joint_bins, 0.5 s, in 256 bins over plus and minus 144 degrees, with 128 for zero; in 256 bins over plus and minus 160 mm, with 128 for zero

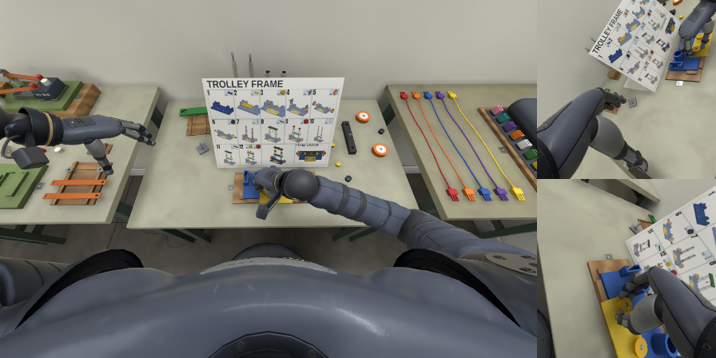R joints 26 27 -66 127 17 -77 33, 353 11 46, 0 0 -100, 73 68 0, 21, tips 15 29 124, 24 64 125, 7 66 126, -10 41 58, -22 40 53. L joints 87 101 -88 129 99 -53 -16, 379 351 223, 0 0 -100, -77 64 0, 96, tips 15 12 123, 21 -106 124, 4 -106 125, -13 -107 122, -28 -104 102. Torso joints 643. Base. Head 0 63. Camera 111 1 614, 45 0 -89, 0 -100 0

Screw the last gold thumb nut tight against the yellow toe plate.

130 130 127 127 134 132 122 83 128 126 128 128 131 128 127 133 127 128 128 132 129 127 132 128 128 128 128 128 128 128 255 128 128 128 128 128 128 128 128 128 128 128 128 128 128 128 128 128 128 128 128 128
